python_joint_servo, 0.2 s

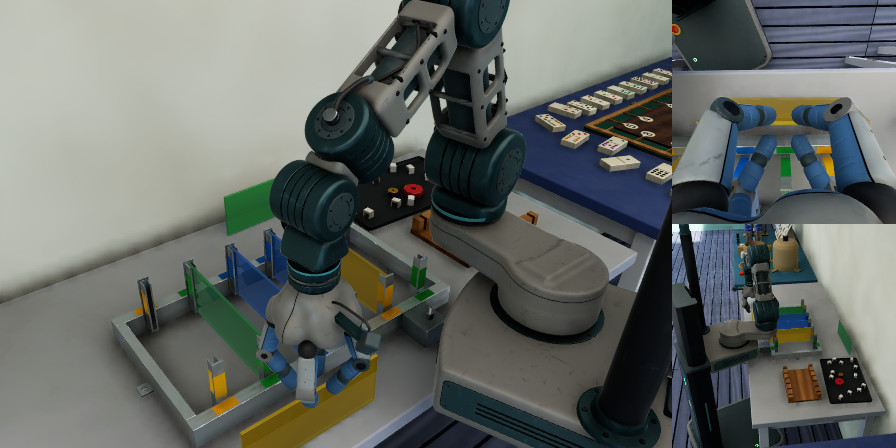R joints 23 -101 16 115 0 48 56, 282 274 112, 0 0 -100, 92 39 0, 32, tips 0 -25 157, 25 0 158, 0 26 158, -25 0 157. Torso joints 585. Base. Camera 0 741 692, 40 -74 -54, -87 -49 2
arm.servo_j([0.404, -1.771, 0.288, 2.014, -0.004, 0.838, 0.970])
arm.gripper.move(0.032)
arm.move_thumb(0.000, -0.025, 0.157)
arm.move_index(0.025, 0.000, 0.158)
arm.move_middle(0.000, 0.026, 0.158)
arm.move_ring(-0.025, 0.000, 0.157)
torso.move(0.585)
base.move(0.000, 0.000, 0.000)

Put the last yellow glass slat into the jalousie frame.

arm.servo_j([0.402, -1.768, 0.330, 2.029, -0.004, 0.782, 0.969])
arm.gripper.move(0.022)
arm.move_thumb(0.000, -0.020, 0.157)
arm.move_index(0.019, 0.000, 0.158)
arm.move_middle(0.000, 0.021, 0.158)
arm.move_ring(-0.021, 0.000, 0.157)
